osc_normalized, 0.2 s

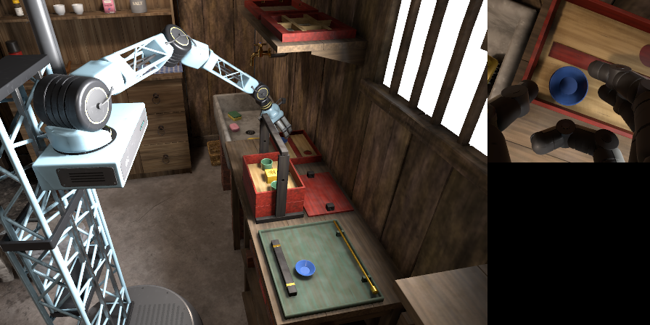R 702 703 86, 43 19 -88, 43 -90 2, 75, tips 0 -50 175, 30 31 178, 0 48 178, -30 -25 126. Base. Camera 449 -827 937, 4 83 -56, 100 -5 -1

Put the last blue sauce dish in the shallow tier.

[-0.125, -0.120, 0.059, -0.001, 0.000, -0.028, 0.01, 0.000, 0.000, 0.000, 0.000, 0.000, 0.000, 0.000, 0.000, 0.000, 0.000, 0.000, 0.000, 0.000, 0.000, 0.000]
